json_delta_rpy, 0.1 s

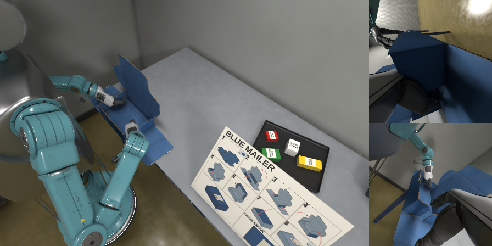R 300 -170 863, 19 18 -97, 37 90 24, 96, tips 15 -11 123, 22 103 125, 4 106 125. L 399 114 802, 79 0 -61, 0 100 0, 0, tips 17 -36 124, 23 -49 125, 4 -50 123. Base. Camera 98 -679 1622, 42 45 -79, 74 -68 1

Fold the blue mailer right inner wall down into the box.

{"right": {"position": {"x": -5.1, "y": -16.3, "z": -2.1}, "rotation": {"roll": 2.9, "pitch": -0.2, "yaw": -2.5}}}
